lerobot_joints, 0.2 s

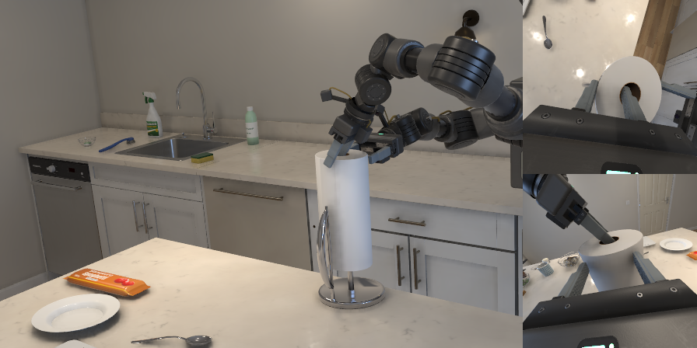R joints 71 -22 -73 76 -20 -15 -112, 417 419 1262, 7 99 -11, 100 -7 0, 80. L joints 15 116 3 127 -65 9 -41, 420 512 1279, 53 5 -85, 10 -100 1, 43. Torso joints 845. Camera -540 1865 1670, 64 -73 -24, -76 -64 -9
{"right_j1.pos": 71.0, "right_j2.pos": -22.1, "right_j3.pos": -73.2, "right_j4.pos": 76.0, "right_j5.pos": -20.3, "right_j6.pos": -14.6, "right_j7.pos": -112.2, "right_grip.pos": 73, "left_j1.pos": 15.1, "left_j2.pos": 116.5, "left_j3.pos": 3.3, "left_j4.pos": 127.4, "left_j5.pos": -64.6, "left_j6.pos": 9.3, "left_j7.pos": -40.6, "left_grip.pos": 39, "t1.pos": 844.9}

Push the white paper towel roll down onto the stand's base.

{"right_j1.pos": 71.2, "right_j2.pos": -22.8, "right_j3.pos": -73.2, "right_j4.pos": 74.9, "right_j5.pos": -20.2, "right_j6.pos": -14.1, "right_j7.pos": -112.3, "right_grip.pos": 73, "left_j1.pos": 14.9, "left_j2.pos": 116.7, "left_j3.pos": 3.7, "left_j4.pos": 127.8, "left_j5.pos": -64.3, "left_j6.pos": 9.4, "left_j7.pos": -40.3, "left_grip.pos": 53, "t1.pos": 845.0}
